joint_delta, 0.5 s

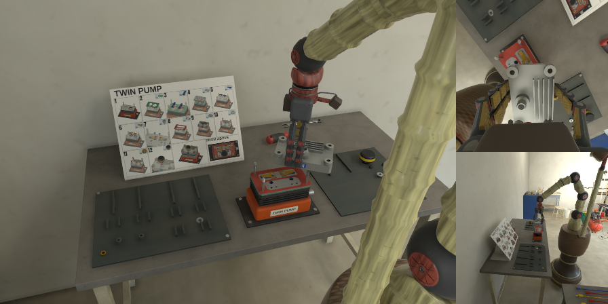R joints -13 -4 30 103 0 50 -53, 496 106 1003, 1 0 -100, 91 -41 1, 96. Torso joints 175. Base. Camera -275 417 1582, 80 -12 -59, -15 -99 0

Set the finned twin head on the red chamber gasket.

R445504496493498508340485 B500500500
